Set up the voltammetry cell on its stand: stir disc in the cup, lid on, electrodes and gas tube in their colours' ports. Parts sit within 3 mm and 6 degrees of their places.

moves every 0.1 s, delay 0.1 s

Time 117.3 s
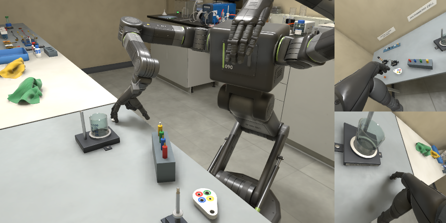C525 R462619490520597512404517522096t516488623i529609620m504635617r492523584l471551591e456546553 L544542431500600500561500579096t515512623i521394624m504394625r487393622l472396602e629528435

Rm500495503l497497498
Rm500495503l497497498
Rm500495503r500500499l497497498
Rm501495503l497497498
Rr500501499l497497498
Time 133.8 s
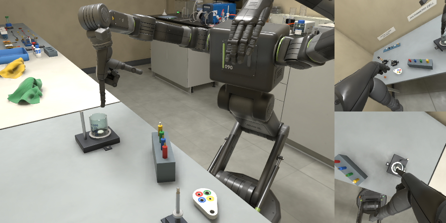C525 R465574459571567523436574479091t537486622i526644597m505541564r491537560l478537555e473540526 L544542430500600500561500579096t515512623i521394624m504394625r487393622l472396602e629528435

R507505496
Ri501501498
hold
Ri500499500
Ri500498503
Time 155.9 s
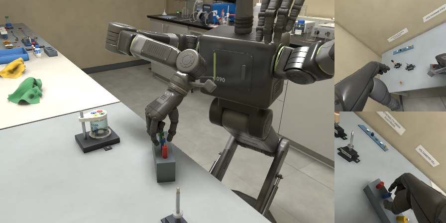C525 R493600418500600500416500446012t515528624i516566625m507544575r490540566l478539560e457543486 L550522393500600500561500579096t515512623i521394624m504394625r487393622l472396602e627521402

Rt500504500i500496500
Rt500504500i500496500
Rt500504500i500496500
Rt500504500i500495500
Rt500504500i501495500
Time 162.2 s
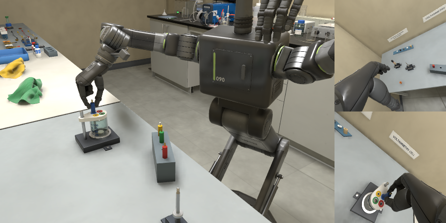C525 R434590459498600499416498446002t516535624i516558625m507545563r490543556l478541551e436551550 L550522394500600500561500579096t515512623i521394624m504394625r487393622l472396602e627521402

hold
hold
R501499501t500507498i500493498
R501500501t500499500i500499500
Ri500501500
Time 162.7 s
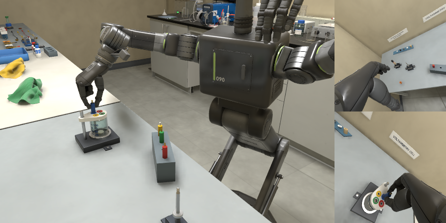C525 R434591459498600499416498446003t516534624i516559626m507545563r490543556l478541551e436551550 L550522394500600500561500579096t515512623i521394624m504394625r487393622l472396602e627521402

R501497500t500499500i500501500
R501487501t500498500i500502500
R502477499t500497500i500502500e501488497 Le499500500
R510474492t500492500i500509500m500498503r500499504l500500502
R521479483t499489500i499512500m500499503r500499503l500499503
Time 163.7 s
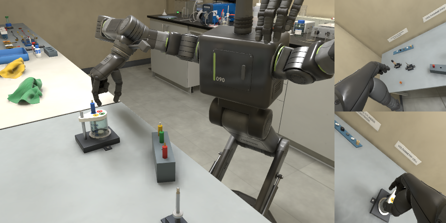C525 R454582442499600499416498445023t515521624i515573626m506543572r490541563l478540558e438541526 L550522393500600500561500579096t515512623i521394624m504394625r487393622l472396602e627521402

R542505466m500500502r500500502
R542505466500500500500r500500502l501500501
R541505466
R541505466
R541506466r500500501
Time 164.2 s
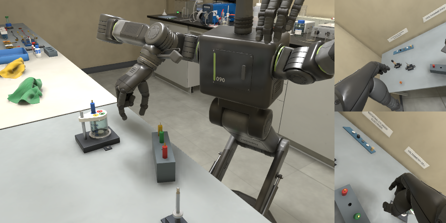C525 R474584426499600500416499446023t515520624i515574626m506543574r490541565l479539559e446538505 L550522393500600500561500579096t515512623i521394624m504394625r487393622l472396602e627521402

R541507466500500499500
R538509468
R531511475
R520512484
R510508493
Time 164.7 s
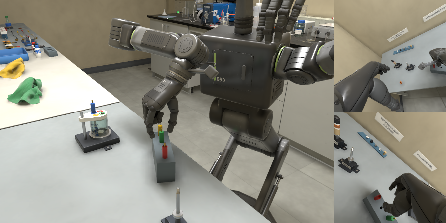C525 R493590410500600500416500446023t515520624i515574626m506543574r490540566l479539559e460539484 L550522393500600500561500579096t515512623i521394624m504394625r487393622l472396602e627521402

hold
hold
hold
hold
hold
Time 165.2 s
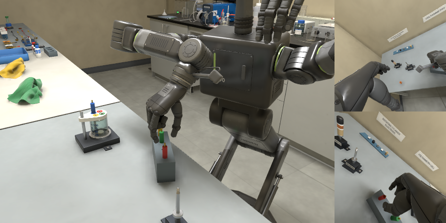C525 R494591409500600500416500446023t515520624i515574626m506543574r490540566l479539559e462540481 L550522393500600500561500579096t515512623i521394624m504394625r487393622l472396602e627521402

hold
R498499502
hold
R499499502
hold
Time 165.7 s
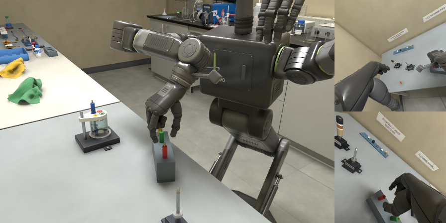C525 R494591409500600500416500446023t515520624i515574626m506543574r490540566l479539559e462540482 L550522393500600500561500579096t515512623i521394624m504394625r487393622l472396602e627521402

hold
R500508502t500504500i500494500
R500517502
R500522501t500504500i500494499
R500518501t500504500i500494499
R500511501i500495500
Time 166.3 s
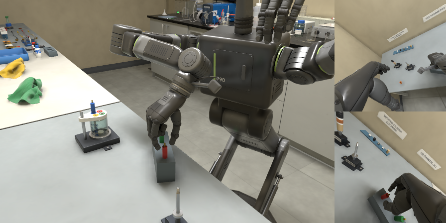C525 R494598409500600500416500446015t515525624i515567625m506543574r490540566l479539559e461543481 L550522393500600500561500579096t515512623i521394624m504394625r487393622l472396602e627521402

Rt500503500
Rt500504500i500496500
Rt500504500i501495500
R500499502t500504500i501495500
Rt500504500i501495500
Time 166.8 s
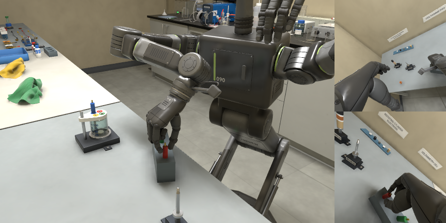C525 R494600409500600500416500446006t515531624i516560626m506543574r490540566l479539559e461545481 L550522393500600500561500579096t515512623i521394624m504394625r487393622l472396602e627521402

Rt500504500i499500500
Rt500504500
Rt500503499i501494498
Rt500507497i502487496m500500497r500500498l500500498
Rt501512496i503483494r500500497
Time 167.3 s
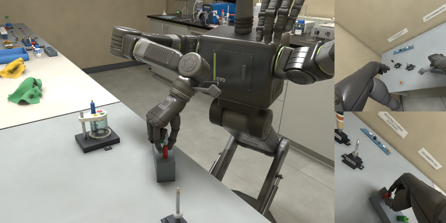C525 R494600409500600500416500446002t515533624i516558625m506543574r490540566l479540559e461545481 L550522393500600500561500579096t515512623i521394624m504394625r487393622l472396602e627521402

Rt501513496m500500497r500500497l501500497
Ri502486495m500500497r500500497
R500491501m500500497r500500497l501501498
R500479501m500500497r500500497l500500498
R500467501
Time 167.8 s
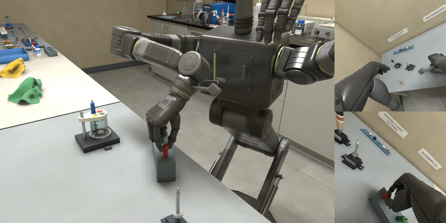C525 R494598409500600500416500446002t515533624i516557625m507544569r490540561l479540555e461544481 L550522393500600500561500579096t515512623i521394624m504394625r487393622l472396602e627521402

R500460502m500500497r500501497l500500498
R495459507500501500500
R485463516500503500500m500500497r500501497l500501498
R476472524500508500500e490478523
R470482530500513500500m500501498r500501498l500501498e489477527
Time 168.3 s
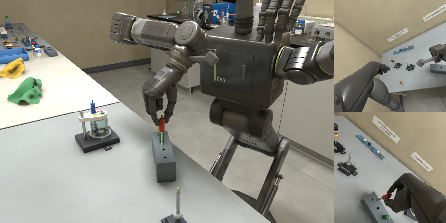C525 R490580412500600500414500448002t515533624i516557625m507544565r490541557l478541552e461535485 L550522393500600500561500579096t515512623i521394624m504394625r487393622l472396602e627521402

R467488535500517500500e491474530
R463491538501518500500e488479534
R462490539500516500500e489480537
R461492539500515500500e487487538
R461492540501515500500e489488538
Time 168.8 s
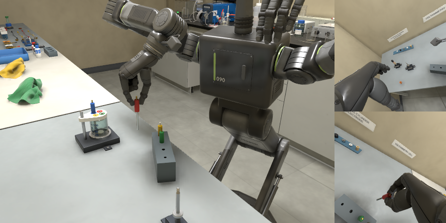C525 R472574430500600499403500474002t515533624i516557625m507545564r490542556l478541551e454523502 L550522393500600500561500579096t515512623i521394624m504394625r487393622l472396602e627521402

R460492540501515500500e491489538
R461492540500515500500e492492538
R462493540500516500500e495492537
R463495538501517500500e497494532
R465496535501517500500
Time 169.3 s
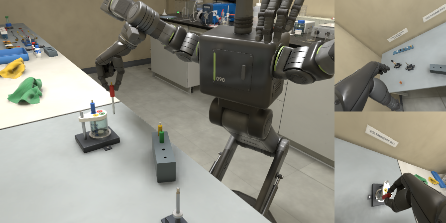C525 R451571450500600499400500502002t515533624i516557625m507545564r490542556l478541551e449519522 L550522393500600500561500579096t515512623i521394624m504394625r487393622l472396602e627521402

R470500530500515501500
R477505524500510501500
R485506516
R494503508
hold
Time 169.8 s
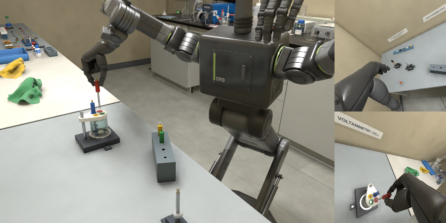C525 R438573462500600500402500520002t515533624i516557625m507545564r490542556l478541551e446521533 L550522394500600500561500579096t515512623i521394624m504394625r487393622l472396602e627521402

hold
R501499500500501500500
hold
hold
hold
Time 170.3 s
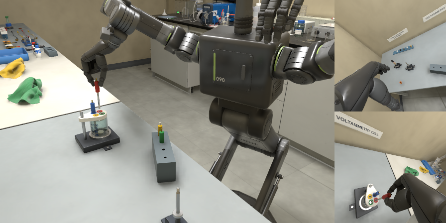C525 R438573462500600500402500521002t515533624i516557625m507545564r490542556l478541551e446521534 L550522394500600500561500579096t515512623i521394624m504394625r487393622l472396602e627521402

R500500501
R499502501499500499500
R499503501
R499503501
R500504501
R501504501
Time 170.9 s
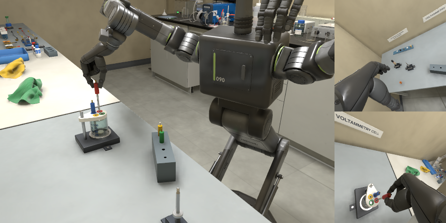C525 R438574462501600499402501521002t515533624i516557625m507545564r490542556l478541551e445522534 L550522394500600500561500579096t515512623i521394624m504394625r487393622l472396602e627521402

R501504501
R501504501
R500504501
R500503501
hold
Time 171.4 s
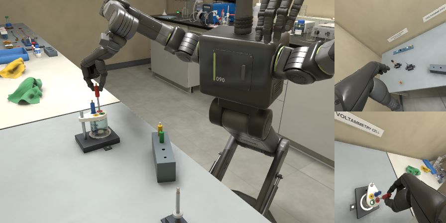C525 R438577462501600499402501521002t515533624i516557625m507545564r490542556l478541551e445523534 L550522394500600500561500579096t515512623i521394624m504394625r487393622l472396602e627521402

R501500502
hold
R501499501t502514495i502488495m500500499r499501500
hold
hold
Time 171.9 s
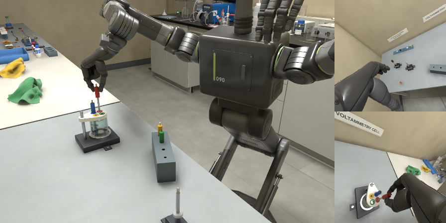C525 R438578462501600499402501521002t515534624i516557625m507545563r490543556l478541551e445523534 L550522394500600500561500579096t515512623i521394624m504394625r487393622l472396602e627521402

hold
hold
hold
R501509501
R502519501
R501525501e497506497
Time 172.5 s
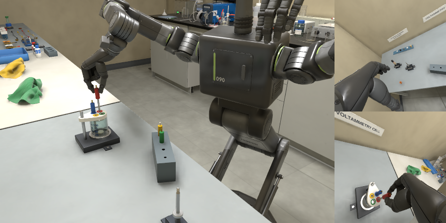C525 R438580462501600499402501521002t515534624i516557625m507545563r490543556l478541551e444524534 L550522394500600500561500579096t515512623i521394624m504394625r487393622l472396602e627521402

R501524500
R501519501
R501512501
R501505501
hold
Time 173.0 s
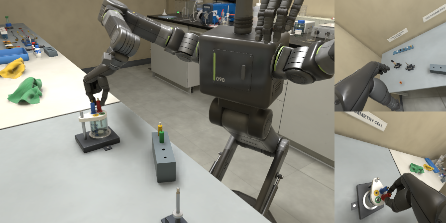C525 R438590462501600499402501521002t515534624i516557625m507545563r490543556l478541551e443527532 L550522393500600500561500579096t515512623i521394624m504394625r487393622l472396602e627521402

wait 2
R500499501t501506498i501493498
Rt500501500i500499500
Rt500499500i500501500
R501497501t500499500i500502500
R501486501t500498500i500502500
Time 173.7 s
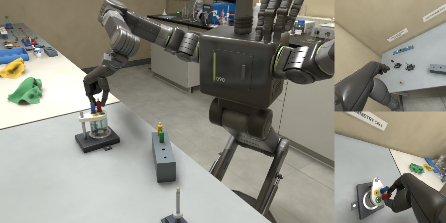C525 R438590462501600499402501521004t515532624i516559626m507545563r490543556l478541551e443527532 L550522394500600500561500579096t515512623i521394624m504394625r487393622l472396602e627521402

R503476499500499500500t500498500i499503500
R513474493500496500500t500492500i499509500m500499504r500500503l500500502
R524481486500493500500t500489500i499512500r500499504l500499503
R532490481500488500500t500492500i500510500m500498505r501497505l501498506
R535498479500483500500m500500506r500498505l500499504e507492482
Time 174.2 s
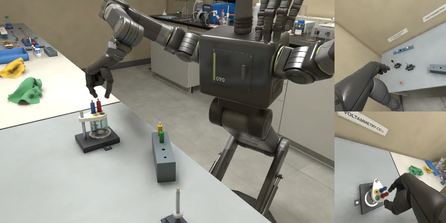C525 R445581458501600499401501514019t515523624i515570626m507544567r490542559l478541553e445523528 L550522394500600500561500579096t515512623i521394624m504394625r487393622l472396602e627521402

R539502476500480500500m499500506r500500504l500500503e508492479
R543504473500480500500m499501505r500501503l500500502e510493473
R547506471500481500500m500500502r500500502e511495468
R547507471500481500500m500500501r500500502l501500501e513496466
R546506471499481500500l501500501
